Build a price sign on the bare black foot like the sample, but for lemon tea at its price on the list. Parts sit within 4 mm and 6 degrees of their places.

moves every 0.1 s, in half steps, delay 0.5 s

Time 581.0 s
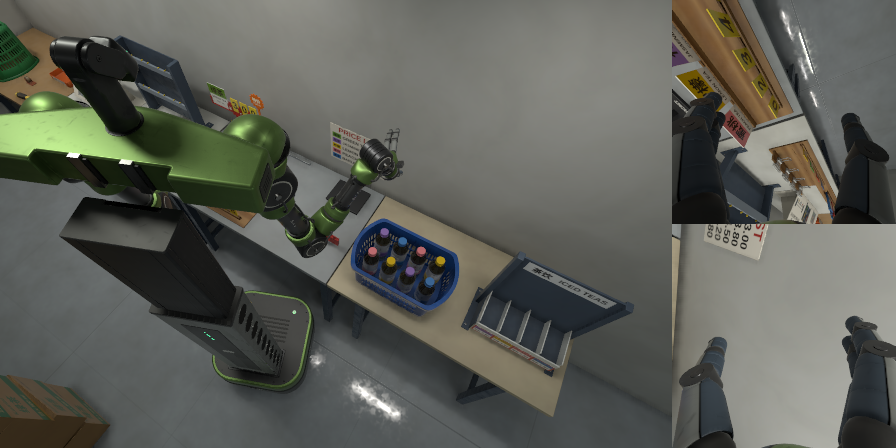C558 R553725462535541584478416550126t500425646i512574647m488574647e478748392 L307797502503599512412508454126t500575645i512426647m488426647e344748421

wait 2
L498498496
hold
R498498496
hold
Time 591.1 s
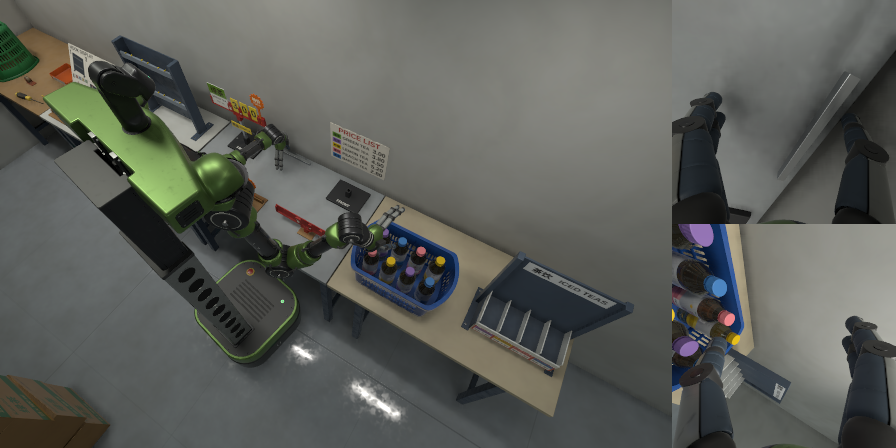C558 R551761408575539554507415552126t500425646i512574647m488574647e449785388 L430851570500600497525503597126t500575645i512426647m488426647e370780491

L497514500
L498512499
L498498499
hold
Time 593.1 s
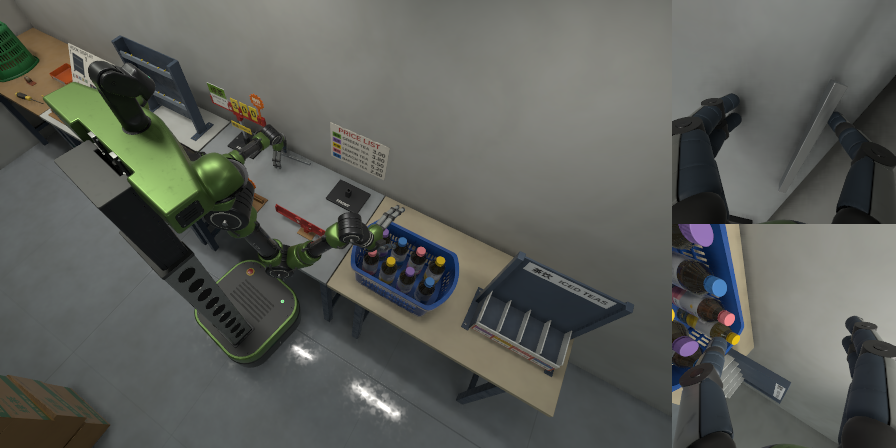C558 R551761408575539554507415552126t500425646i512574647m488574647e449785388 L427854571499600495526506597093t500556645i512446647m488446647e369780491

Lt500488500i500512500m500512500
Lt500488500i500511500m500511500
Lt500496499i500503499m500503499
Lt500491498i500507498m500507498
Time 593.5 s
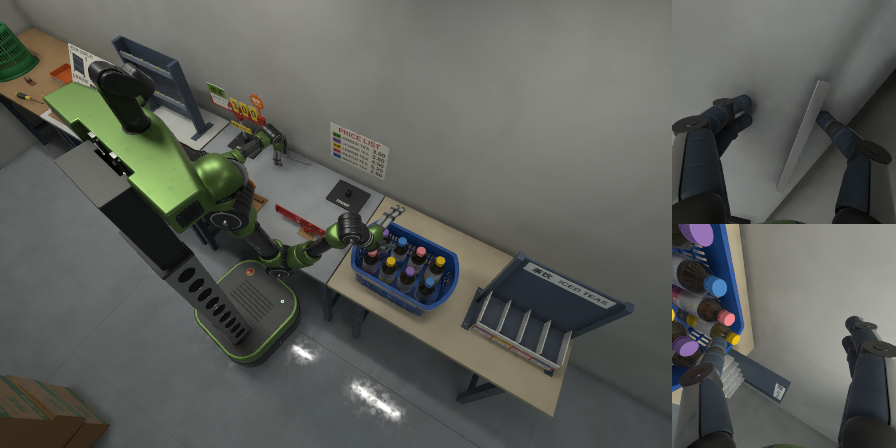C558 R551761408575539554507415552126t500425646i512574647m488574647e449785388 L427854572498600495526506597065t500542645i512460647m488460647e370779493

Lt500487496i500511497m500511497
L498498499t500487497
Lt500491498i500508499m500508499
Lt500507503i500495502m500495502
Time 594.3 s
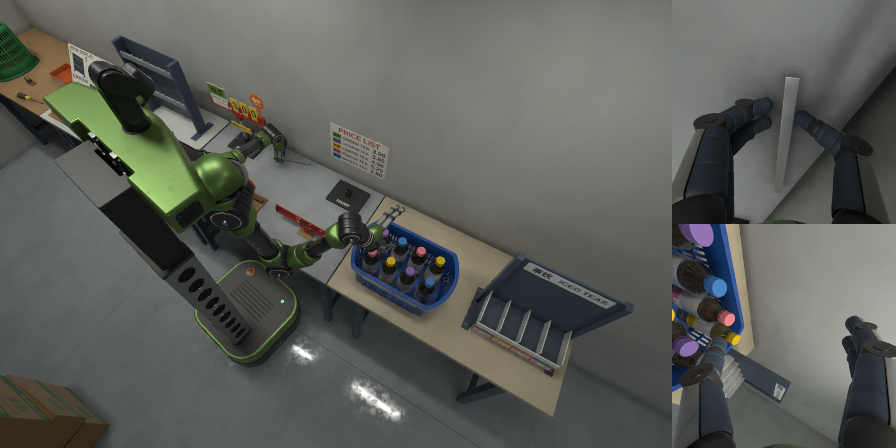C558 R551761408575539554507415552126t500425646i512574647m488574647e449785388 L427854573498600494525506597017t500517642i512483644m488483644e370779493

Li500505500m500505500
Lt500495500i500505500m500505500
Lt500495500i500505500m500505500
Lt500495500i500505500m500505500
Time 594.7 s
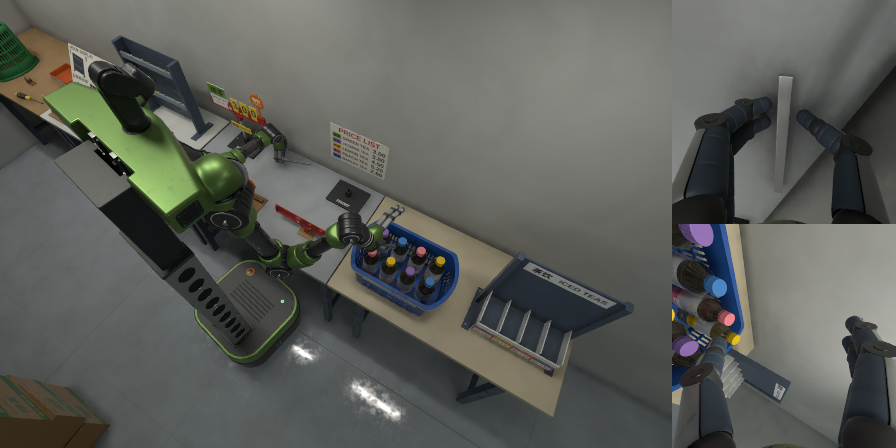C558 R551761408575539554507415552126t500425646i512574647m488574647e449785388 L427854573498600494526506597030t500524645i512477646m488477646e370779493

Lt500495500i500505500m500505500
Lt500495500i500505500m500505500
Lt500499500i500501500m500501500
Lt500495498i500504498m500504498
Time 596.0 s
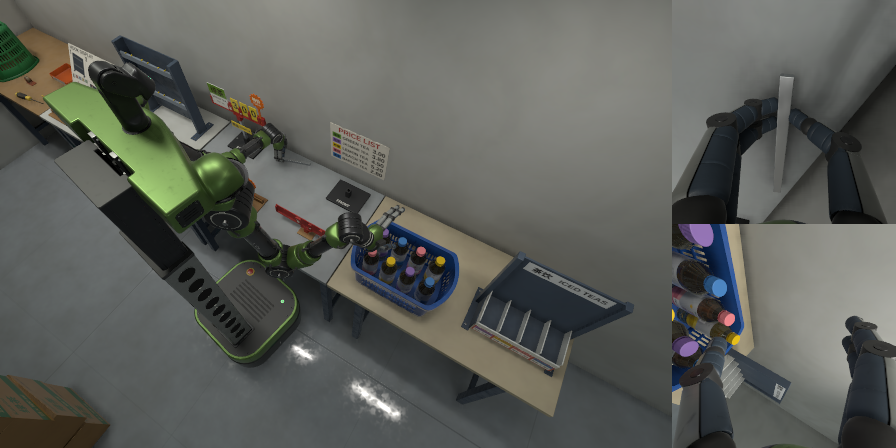C558 R551762408575539554507415552126t500425646i512574647m488574647e449785388 L427852573498600494525506597009t500513645i512487646m488487646e370779493

L532448459552528512500
L541448454551530514500
L548448452550532515500
L559444445548534517500
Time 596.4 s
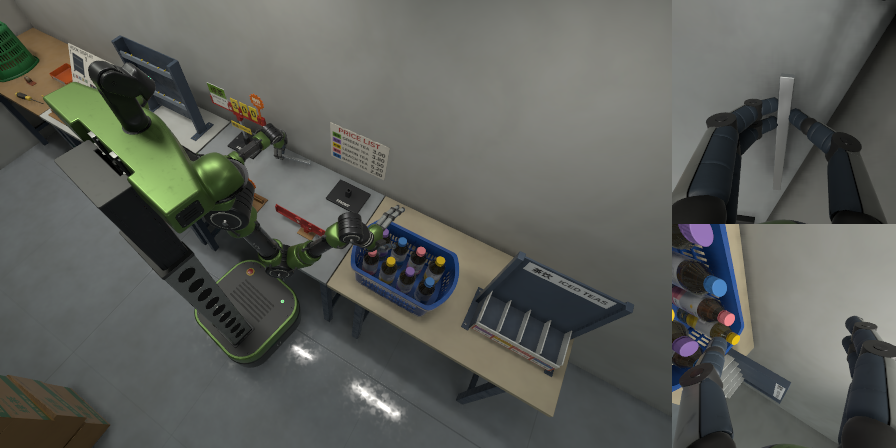C558 R551761408575539554507415552126t500425646i512574647m488574647e449785388 L429845571495599511532491594009t500513645i512487646m488487646e367783485

L567440439546536520500
L576438434542538522500
L585438430540538523500
L590438429538538524500
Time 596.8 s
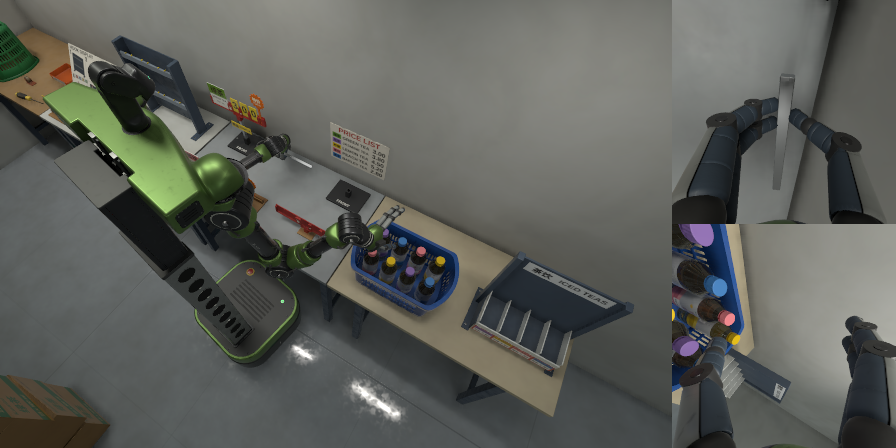C558 R551762408575539554507415552126t500425646i512574647m488574647e449785388 L435836564492591541549468581009t500513645i512487646m488487646e362786475

L594436428538538524500
L594436428536536522500
L594436428540536521500
L593438429541534519500
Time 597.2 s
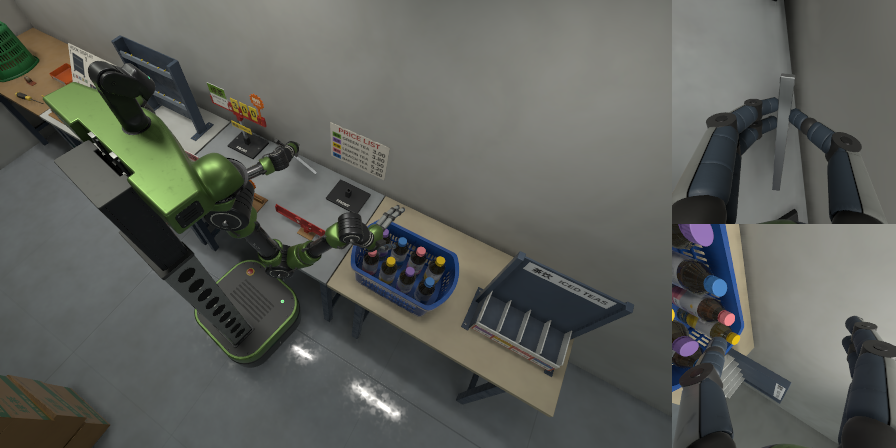C558 R551762408575539554507415552126t500425646i512574647m488574647e449785388 L448825554493576565569457558009t500513645i512487646m488487646e362786470

L593440429544536519500
L593442429544536519500
L592448431544536519500
L591454432544536519500
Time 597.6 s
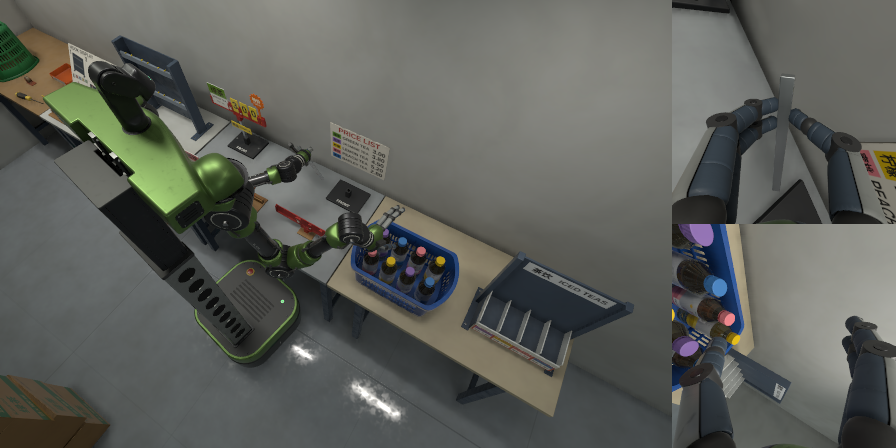C558 R551762408575539554507415552126t500425646i512574647m488574647e449785388 L464814543499559581585458532009t500513645i512487646m488487646e367785468

L586462434543536520500
L582472436543538520500
L578482438542538522500
L574492442539536522500
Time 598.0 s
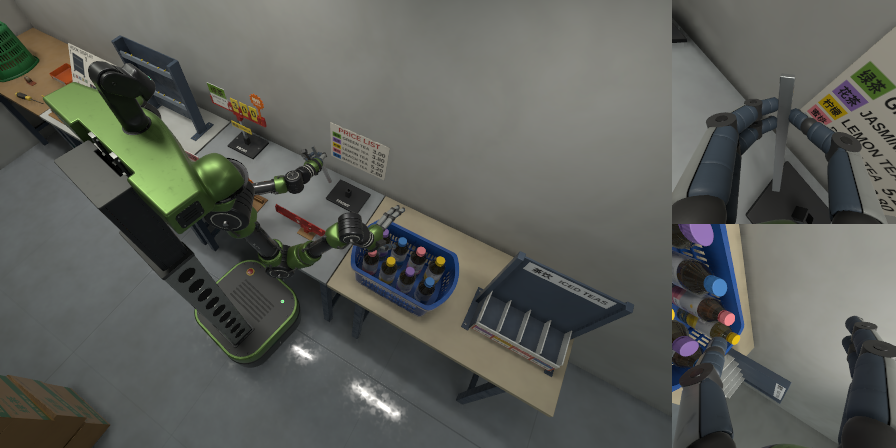C558 R551762408575539554507415552126t500425646i512574647m488574647e449785388 L481804531512536592593464503009t500513645i512487646m488487646e373784466

L570502444533534523500
L564508449527530520500
L556512455521524515500
L545512465515516510500
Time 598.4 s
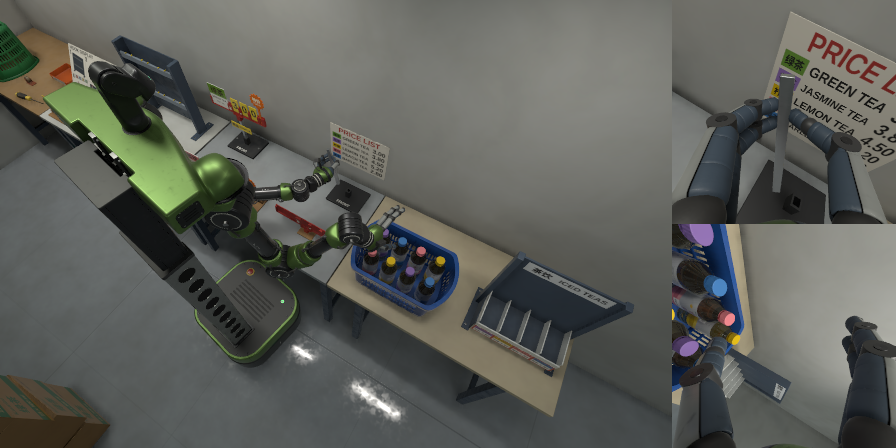C558 R551762408575539554507415552126t500425646i512574647m488574647e449785388 L496798520529515595594478475009t500513645i512487646m488487646e378782465

L532510474509510508500
L520506483505506504500
hold
hold
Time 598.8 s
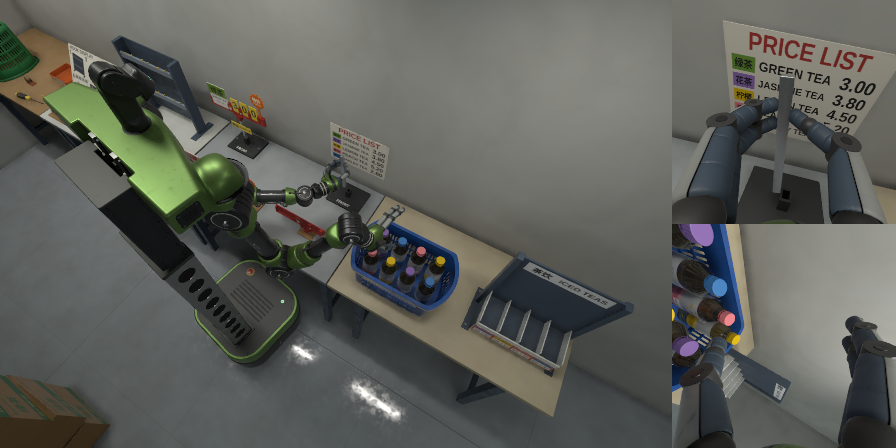C558 R551762408575539554507415552126t500425646i512574647m488574647e449785388 L508799511544502590590496456009t500513645i512487646m488487646e383780464

hold
hold
L497498500500500500500
hold
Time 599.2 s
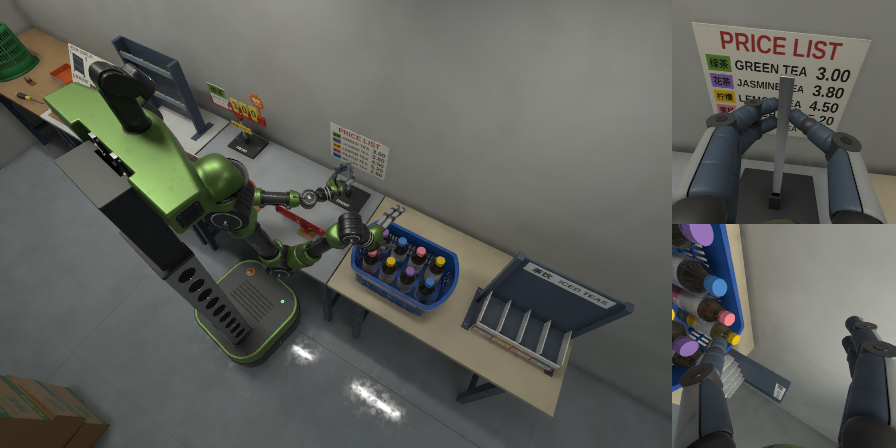C558 R551762408575539554507415552126t500425646i512574647m488574647e449785388 L513801507548500588588501452009t500513645i512487646m488487646e387778464

L497502500
L497506503
L497510503500500503500
L496510505
L497512503
L496512502
L497514500
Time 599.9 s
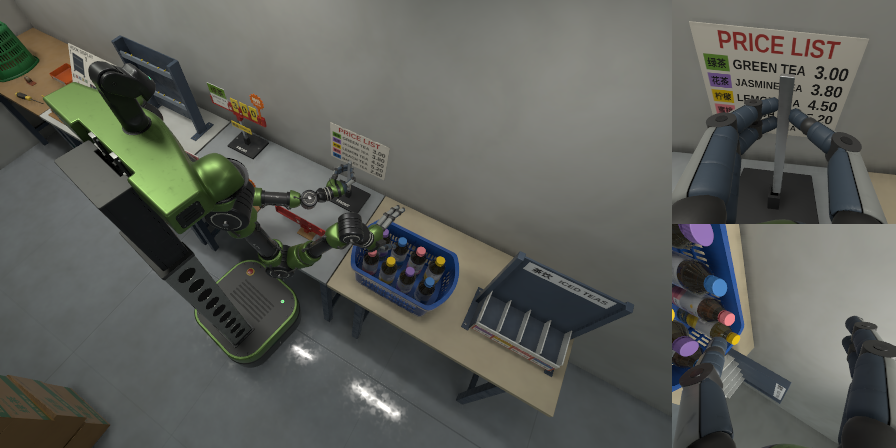C558 R551762408575539554507415552126t500425646i512574647m488574647e449785388 L513802507548500588588501452009t500513645i512487646m488487646e388778464

L497512500
L498512499
L497512500
L497512500
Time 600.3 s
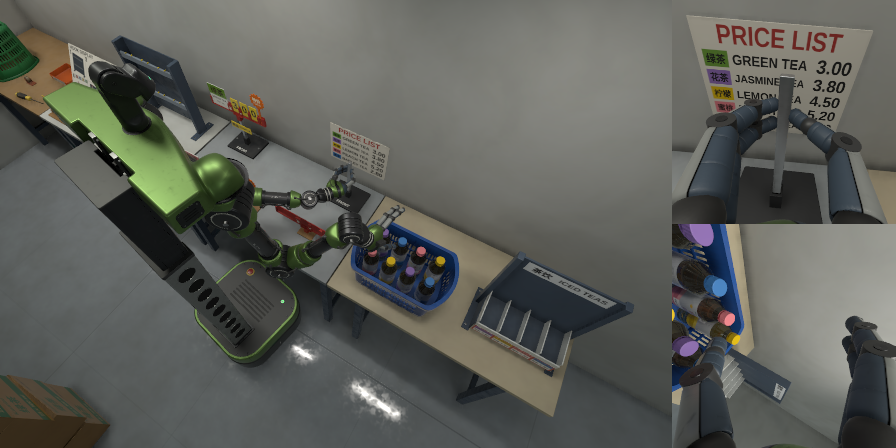C558 R551762408575539554507415552126t500425646i512574647m488574647e449785388 L513804508548501588588502452009t500513645i512487646m488487646e388778464

L496514499
L497512500
L498512499
L498512499
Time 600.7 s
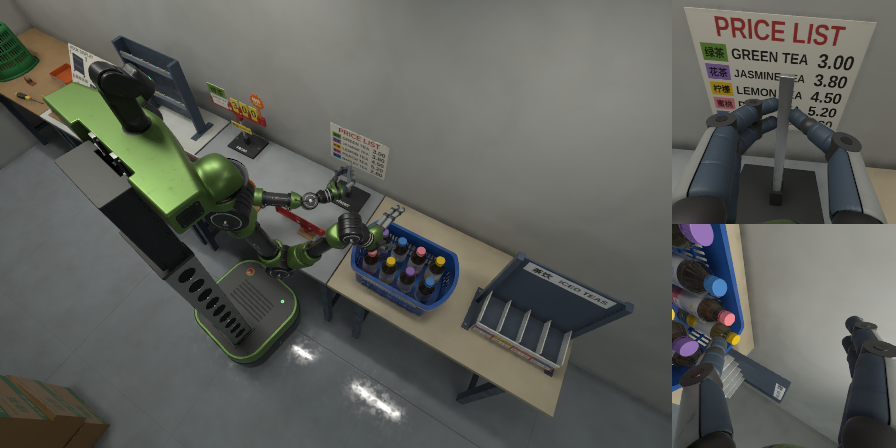C558 R551762408575539554507415552126t500425646i512574647m488574647e449785388 L513806508548501588588502452009t500513645i512487646m488487646e389777464

L497512500
L496512499
L497512500
L497514500
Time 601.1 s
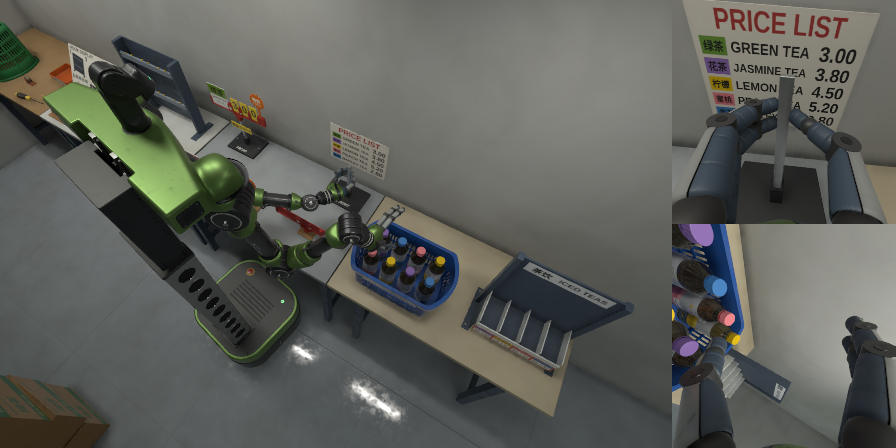C558 R551762408575539554507415552126t500425646i512574647m488574647e449785388 L513809508548501588588502452009t500513645i512487646m488487646e390776464

L497512500
L497512500
L497512500
L497512500
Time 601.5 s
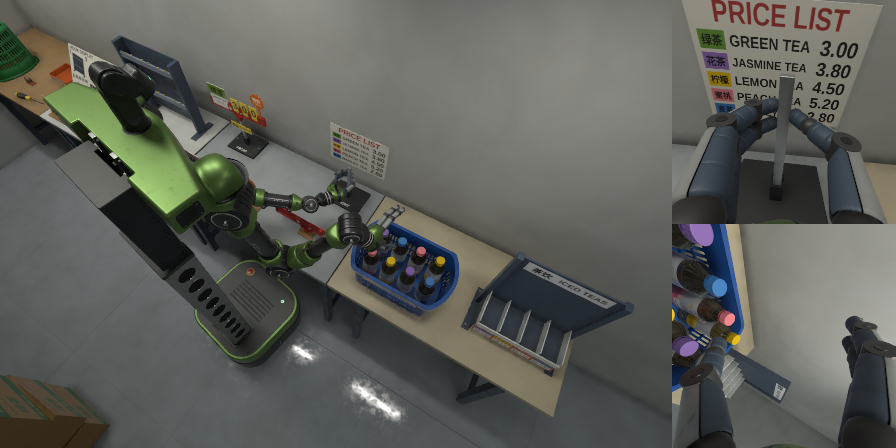C558 R551762408575539554507415552126t500425646i512574647m488574647e449785388 L513811508548501588588502452009t500513645i512487646m488487646e392776464

L496512499
L496512499
L496510499
L497508500
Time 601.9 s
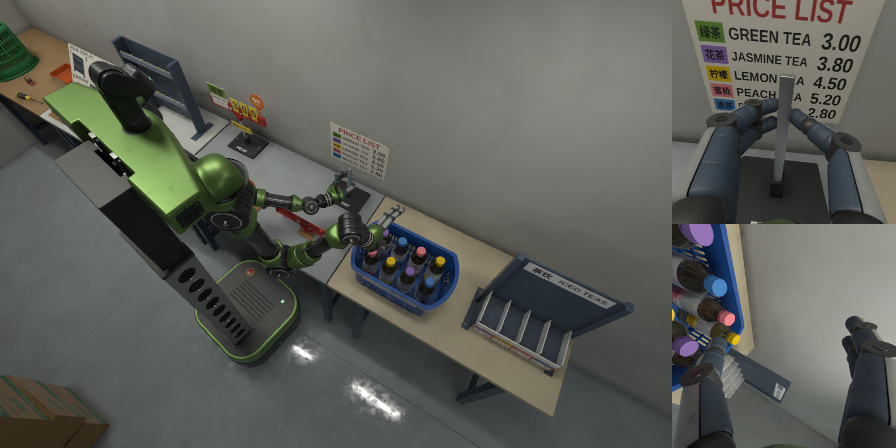C558 R551762408575539554507415552126t500425646i512574647m488574647e449785388 L513814508548501588588502452009t500513645i512487646m488487646e393775464

L497498500
hold
hold
L497498500
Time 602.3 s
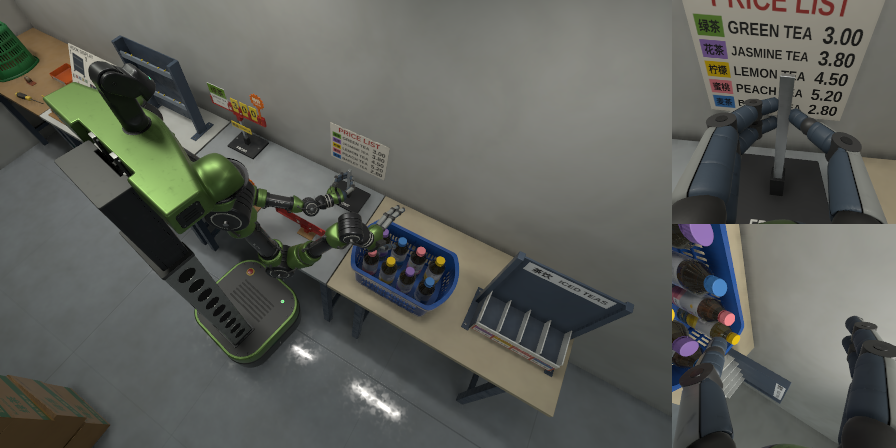C558 R551761408575539554507415552126t500425646i512574647m488574647e449785388 L513816508548500588588502452009t500513645i512487646m488487646e395774464

hold
hold
Lt500492497i500507497m500508497
L497498497t500498499i500502499m500502499
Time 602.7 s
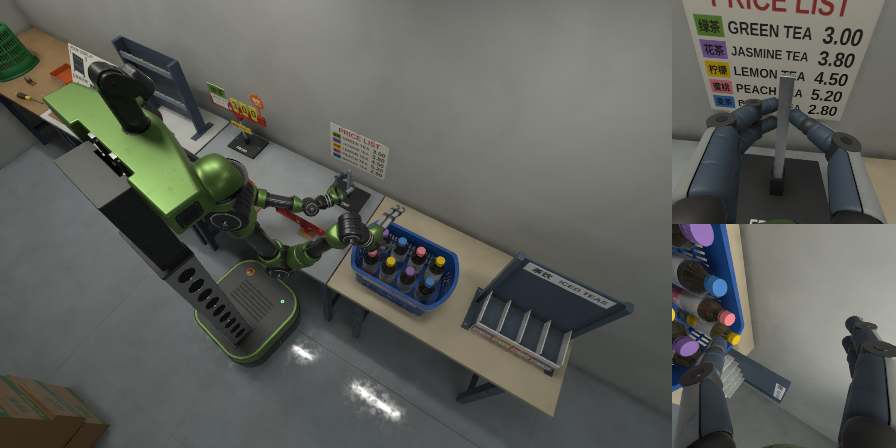C558 R551762408575539554507415552126t500425646i512574647m488574647e449785388 L513815508548500588588502452009t500513645i512487646m488487646e395774464

L495498496t500501500i500499500m500499500
L494498492t500502500i500498500m500498500
L487498481t500503500i500497500m500497500
L479498469t500504500i500496500m500496500
L470492462498498496500t500509500i500492500m500491500
L460484464495496491500
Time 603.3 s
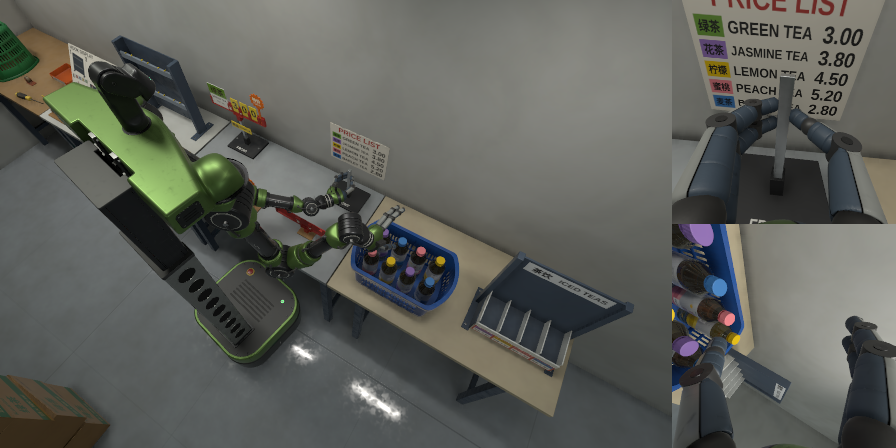C558 R551762408575539554507415552126t500425646i512574647m488574647e449785388 L513815508548501588588502452011t500514645i512486646m488486646e394774464

L448468485488492477500i500494500
L436450511480486465500
L425430546471482450500
L417418568465480439500
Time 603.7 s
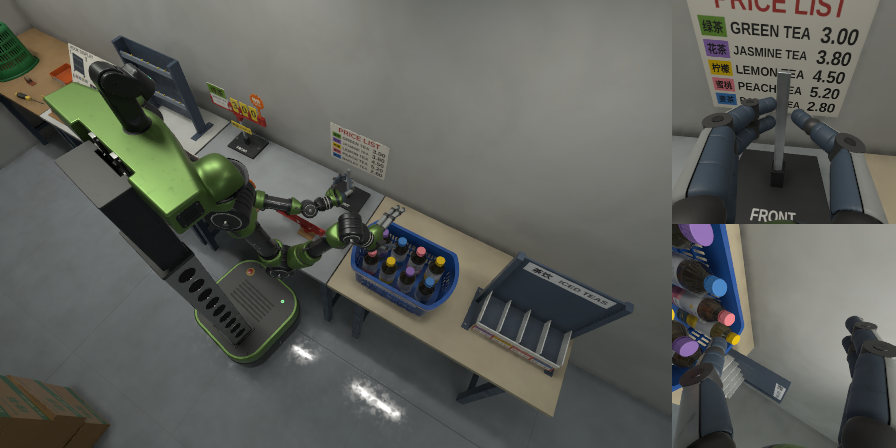C558 R551762408575539554507415552126t500425646i512574647m488574647e449785388 L511815503548501588588502452020t500519645i512482647m488482647e391776463

L411410585463482432500
L409406590464486428500
L406406594465488426500
L406408594465492426500
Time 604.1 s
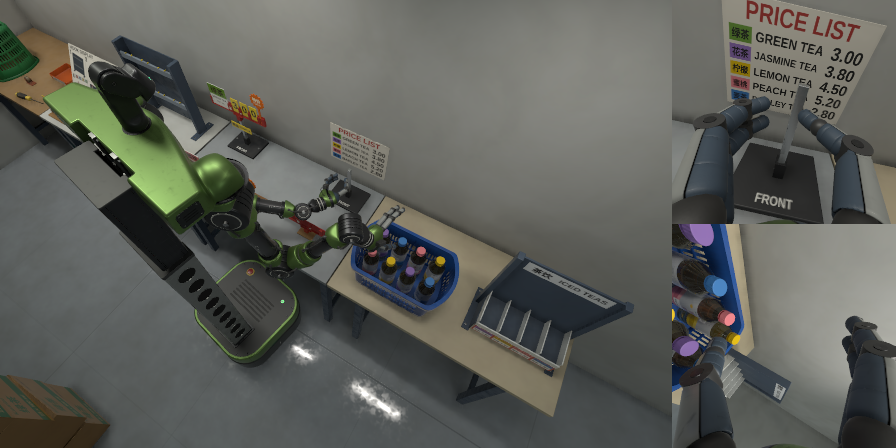C558 R551762408575539554507415552126t500425646i512574647m488574647e449785388 L501808504542502591589482459031t500525645i512476647m488476647e380781462

L405408592467496428500
L403410591469500427500
L399412590470504430500
L396414587471508432500
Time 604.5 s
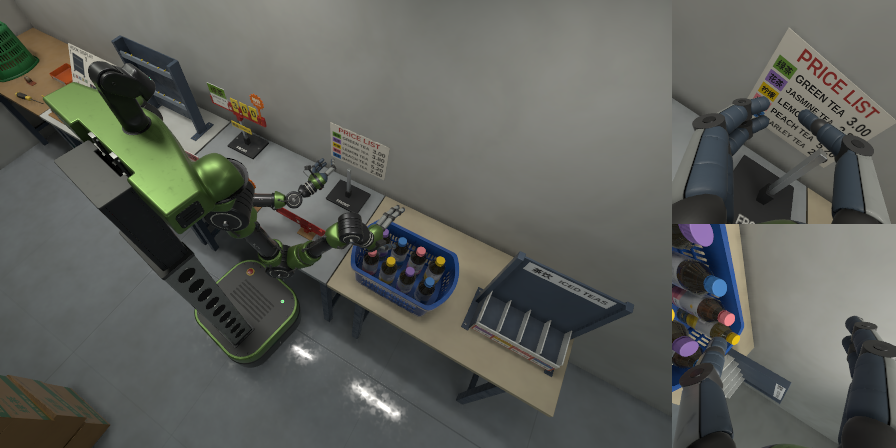C558 R551762408575539554507415552126t500425646i512574647m488574647e449785388 L486794519536508593576440475032t500525645i512476647m488476647e368785464

L391416584470510433500
L387418582470514436500
L382420579470516439500
L377424575471516442500
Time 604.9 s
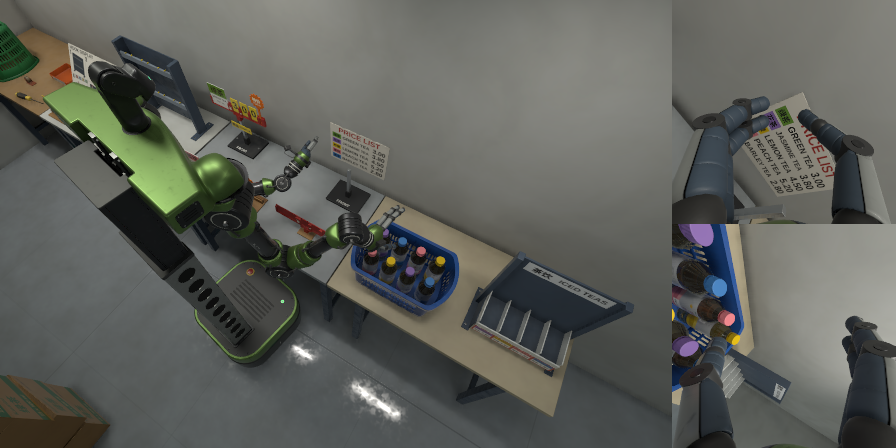C558 R551762408575539554507415552126t500425646i512574647m488574647e449785388 L470779534540511591544411491032t500525645i512476647m488476647e356787465

L375424568470516446500
L373424561473516448500
L378426549478514455500
L386432540482512462500
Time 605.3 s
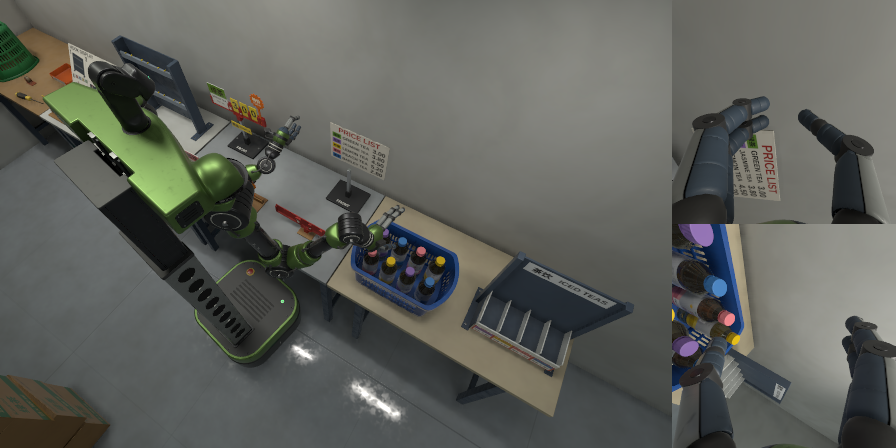C558 R551762408575539554507415552126t500425646i512574647m488574647e449785388 L452765549551510586508401507032t500525645i512476647m488476647e345788462

L402442530486508470500
L418450523491504477500
L439464514494502482500
L457474508
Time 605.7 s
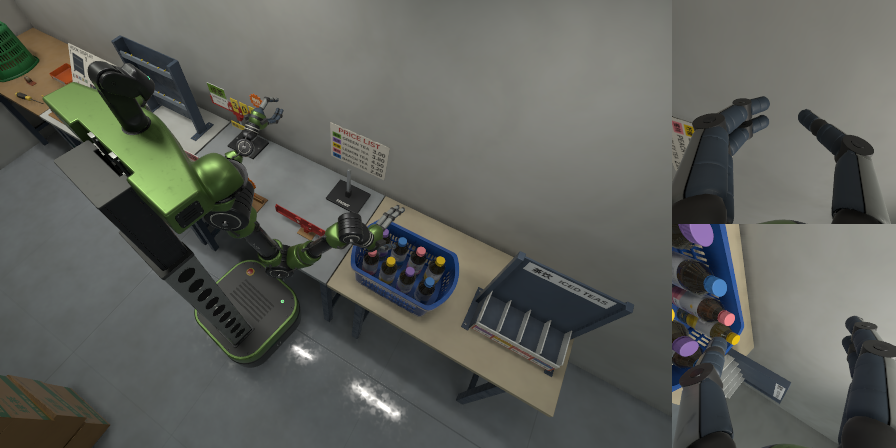C558 R551761408575539554507415552126t500425646i512574647m488574647e449785388 L432752560562507578480405524032t500525645i512476647m488476647e338788456

L475486502
L489492501500500497500
hold
L497498500
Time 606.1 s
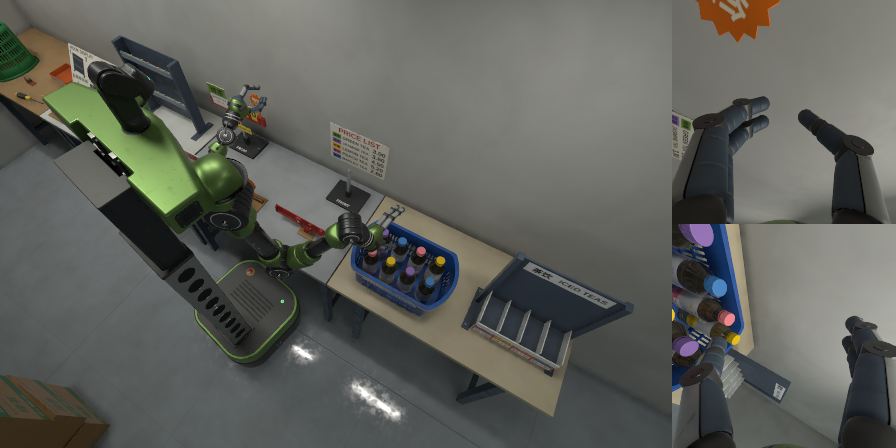C558 R551761408575539554507415552126t500425646i512574647m488574647e449785388 L417743564566502575467411531032t500525645i512476647m488476647e337787452

hold
hold
hold
hold
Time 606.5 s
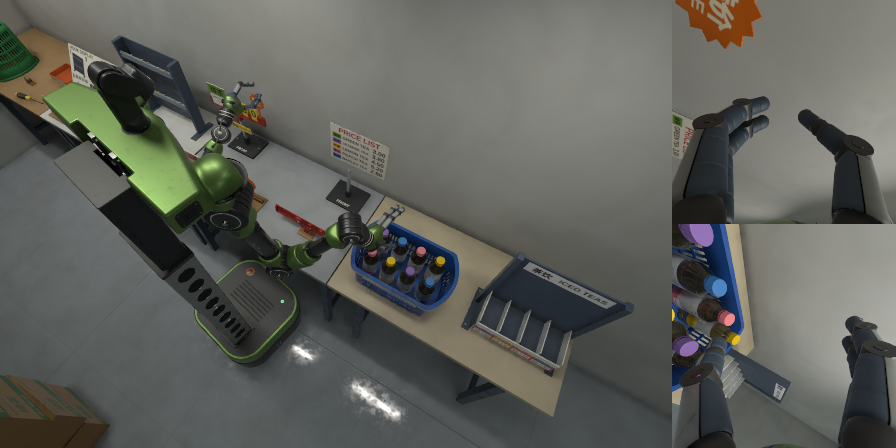C558 R551761408575539554507415552126t500425646i512574647m488574647e449785388 L415741564566501575465412532032t500525645i512476647m488476647e337787451

hold
hold
L496500499
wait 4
B496493499
B489481497
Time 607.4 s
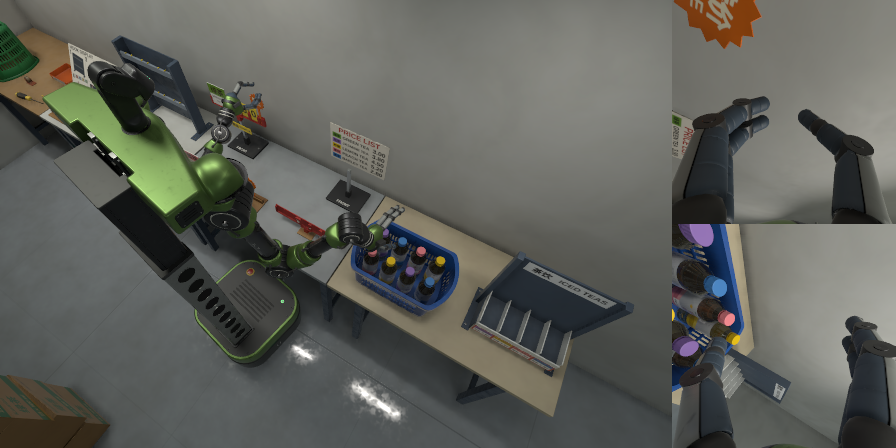C558 R551761408575539554507415552126t500425646i512574647m488574647e449785388 L414741565566501575465412532032t500525645i512476647m488476647e337787451

L499496494 B480467494
B474457492
B470451492
B469449492
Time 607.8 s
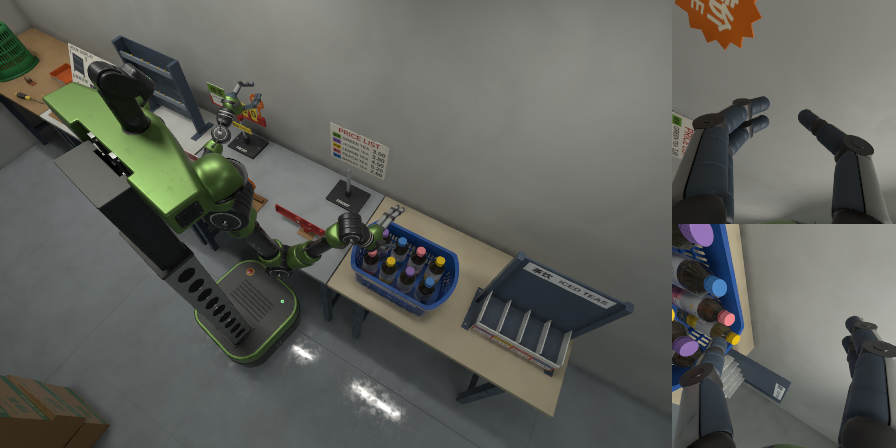C558 R551761408575539554507415552126t500425646i512574647m488574647e450785387 L414742564566501575465412532032t500525645i512476647m488476647e338787450

B470452492
B475459492
B482470494
B490482497
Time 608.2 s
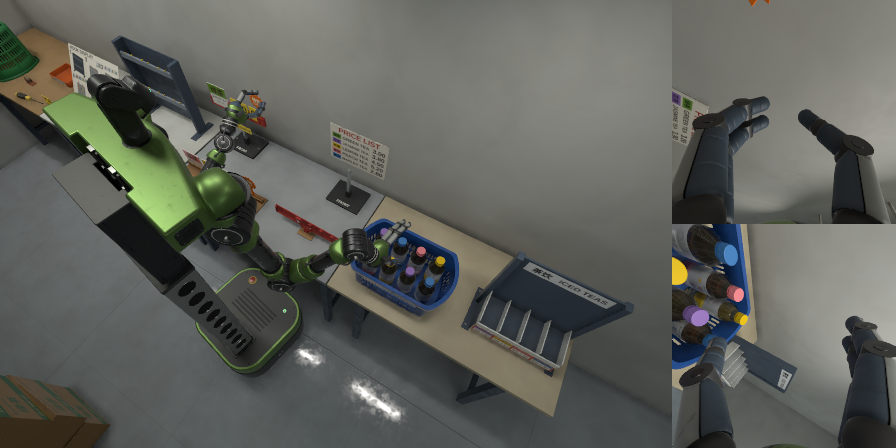C558 R557761385576539552508415552126t500425646i512574647m488574647e455785368 L423741544568501574466412533032t500525645i512476647m488476647e344787432

B496492499
B501493499
B503485497
B504473495
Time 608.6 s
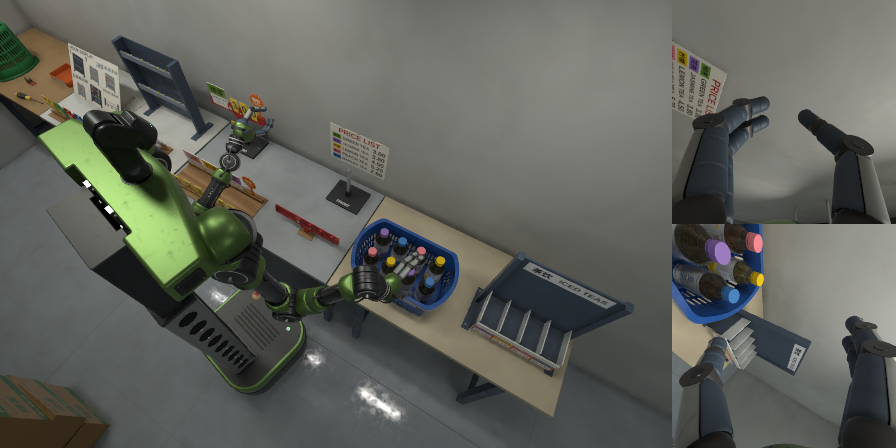C558 R562762360577539551509415551126t500425646i512574647m488574647e460785346 L432741522569501572466412533032t500525645i512476647m488476647e350787414

B504462492
B504454491
B505447490
B506442489
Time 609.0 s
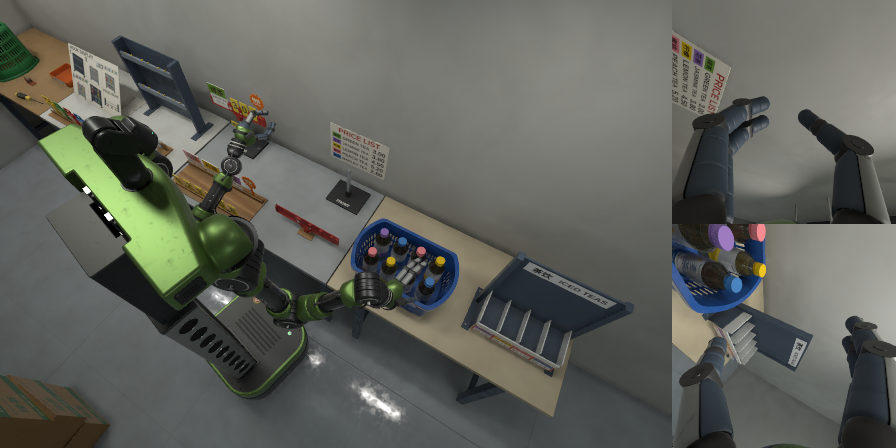C558 R564761358577539550509415552126t500425646i512574647m488574647e462785342 L434742522569501572466412534032t500525645i512476647m488476647e354787410

B507438487
B507435487
B507433487
B507433487
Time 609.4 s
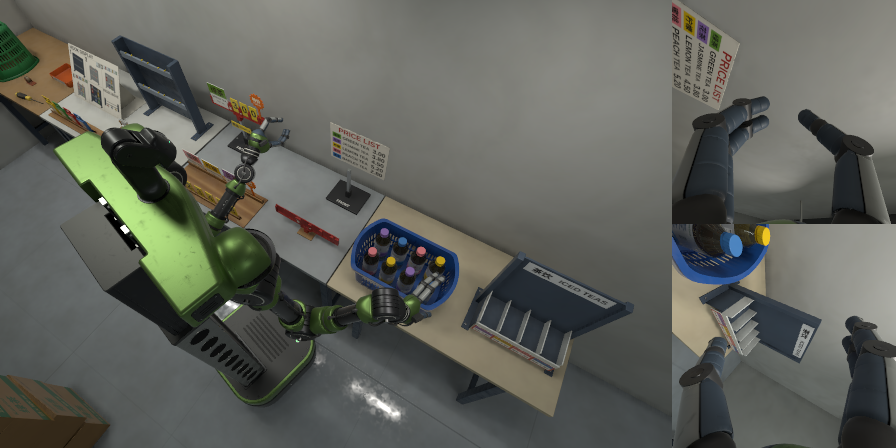C558 R579762341578539548511415551126t500425646i512574647m488574647e476785329 L454741507571501570467412534032t500525645i512476647m488476647e369787400

B507434486
B507436487
B507440488
B506446490
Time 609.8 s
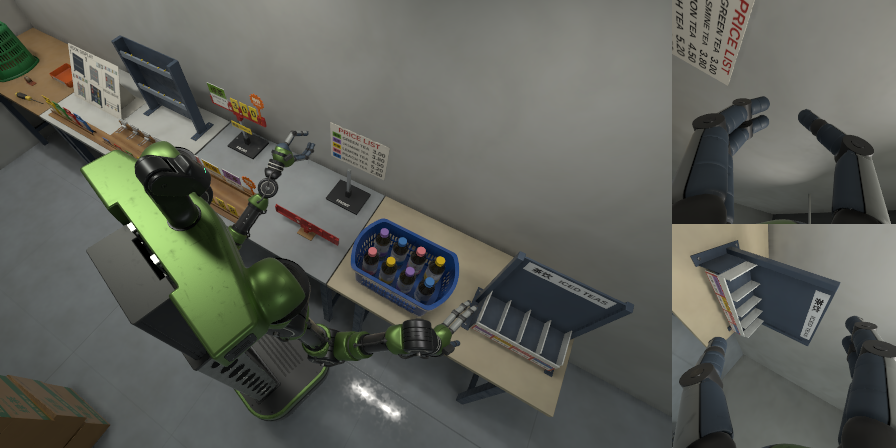C558 R599761318580539545513415551126t500425646i512574647m488574647e496785309 L480741488574501568468412536032t500525645i512476647m488476647e391787383

B505453491
B504461492
B503470493
B502479495
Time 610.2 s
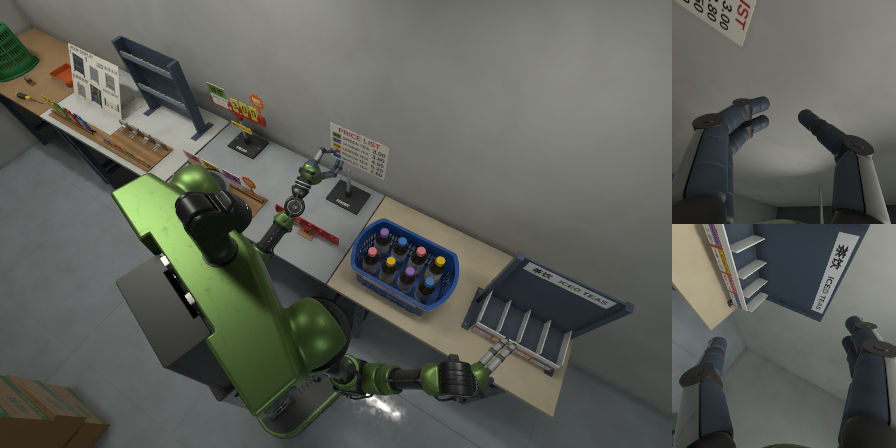C558 R618762292582539542515415550126t500425646i512574647m488574647e515785288 L506741467576501565470412537032t500525645i512476647m488476647e413787366

B501489498
hold
hold
hold
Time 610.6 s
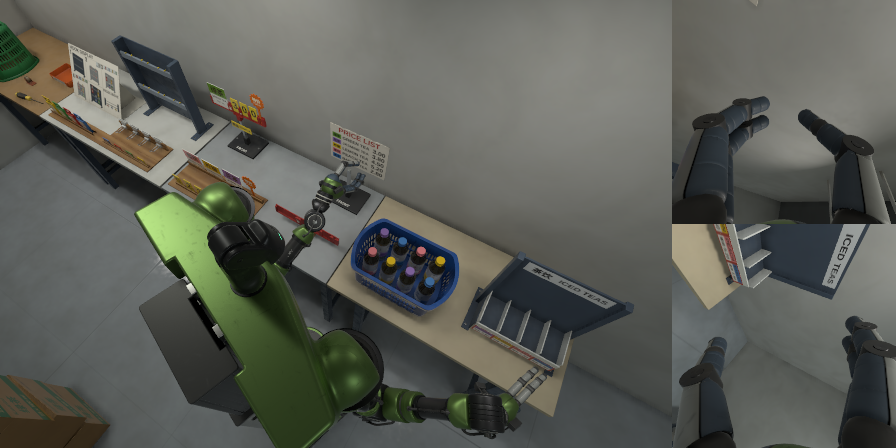C558 R629762277583539541516415550126t500425646i512574647m488574647e524785277 L521741454578501563471412537032t500525645i512476647m488476647e424787357

hold
hold
R500500497
R498504499 L498504499
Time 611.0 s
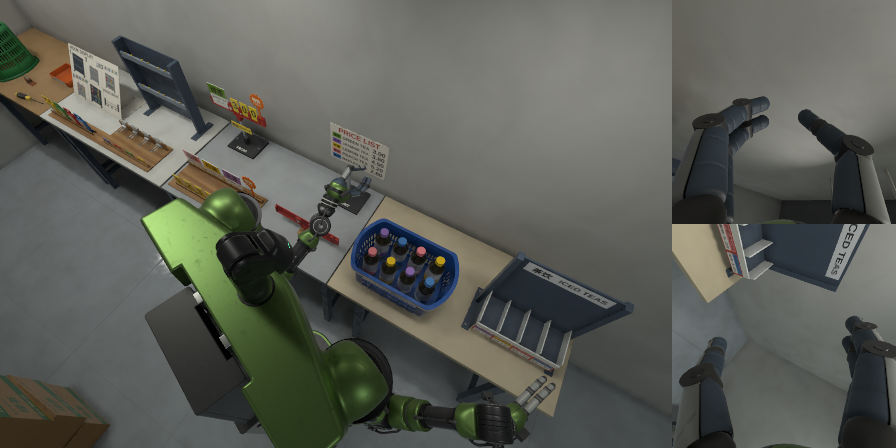C558 R631761274583539540516415550126t500425646i512574647m488574647e528785272 L524741452578501563471412538032t500525645i512476647m488476647e428787353

R496510502e500512500 L496512502e500512500
R496522502e500524500 L496524502e500524500
R496532502e503538500 L496534502e502538501
R498542499e503546500 L497544500e502546501
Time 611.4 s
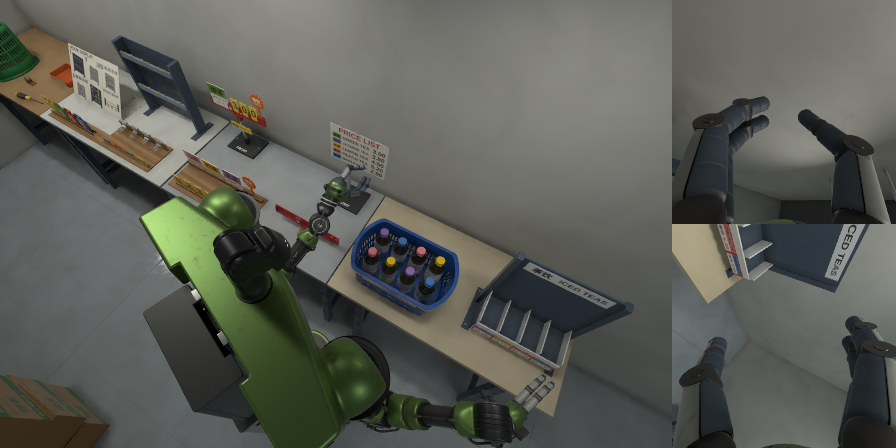C558 R631762273583539540516415550126t500425646i512574647m488574647e528785272 L524741452578501563471412538032t500525645i512476647m488476647e428787353

R498552499e497552500 L498554499e498552499
R498562499e492556501 L498564499e497552497
R497562500e490556502 L497564500e497552497
R497558500e494554501 L496558499e498552499
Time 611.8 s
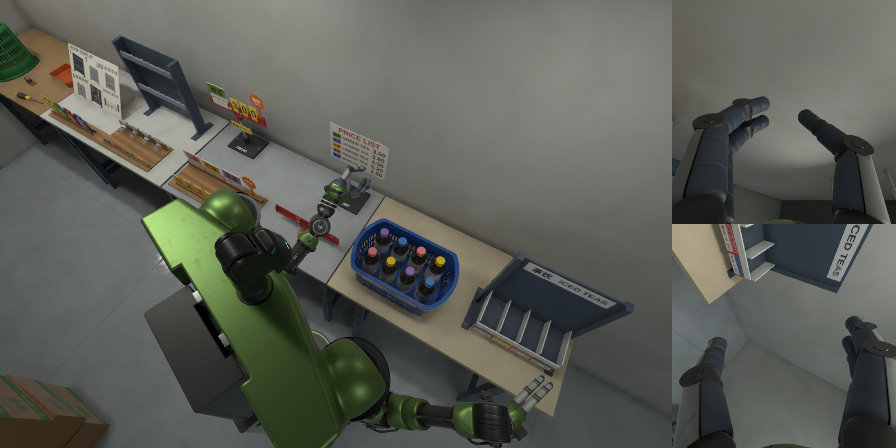C558 R631765274583539540516415550126t500425646i512574647m488574647e527789272 L524745452578501563471412538032t500525645i512476647m488476647e428790353

R497552500e500554500 L496552499e500552500
R498550499e500554500 L497550500e500554500
R498548499e503552500 L497550500e502554501
R498550499e501552498 L497550500e502554501
